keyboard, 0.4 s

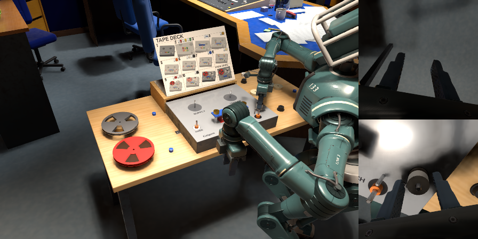R 381 739 1142, 0 100 0, 35 0 94, 45. L 150 660 644, 0 100 0, 24 0 -97, 41. Base. Camera 838, -1 59 81, 100 2 0

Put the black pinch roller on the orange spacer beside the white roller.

R> d1 r35 w19 e6 z15
